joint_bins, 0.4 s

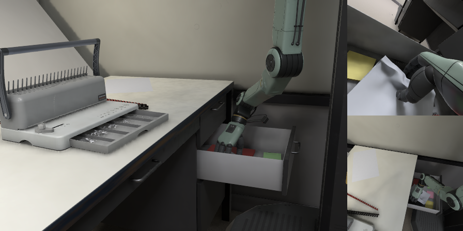R joints 55 -3 65 30 -82 -131, 279 -127 35, -1 -3 -100, 41 91 -3, 53, tips 20 21 149, 27 93 150, 5 93 150, -16 94 146. Torso joints 584. Camera -13 1172 619, 37 -89 -27, -92 -38 -3

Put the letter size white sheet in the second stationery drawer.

131 130 124 130 126 125 50 128 138 128 128 117 128 128 117 128 128 116 128 128
